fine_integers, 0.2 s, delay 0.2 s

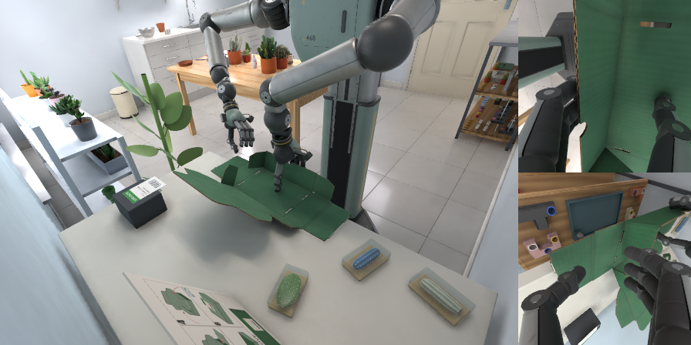R 392 -199 866, 40 61 -69, -12 78 61, 49, tips 0 -34 145, 23 33 147, 0 33 146, -23 33 146. L 393 42 835, -25 2 -97, 97 -7 -25, 70, tips 0 76 144, 23 -19 149, 0 -12 147, -23 -25 149. Base. Camera 999 487 1386, -58 -57 -58, -66 75 -9
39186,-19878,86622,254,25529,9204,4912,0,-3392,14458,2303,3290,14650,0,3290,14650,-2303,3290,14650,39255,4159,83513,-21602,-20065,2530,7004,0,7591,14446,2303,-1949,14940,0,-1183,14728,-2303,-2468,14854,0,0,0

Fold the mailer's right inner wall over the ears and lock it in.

33212,-23830,79630,1701,24216,8094,4964,0,-3421,14457,2303,3320,14655,0,3320,14655,-2303,3320,14655,38796,4362,82571,-21258,-19647,3059,5498,0,6513,14807,2303,-2008,14948,0,-926,14640,-2303,-2430,14846,-3,8,0
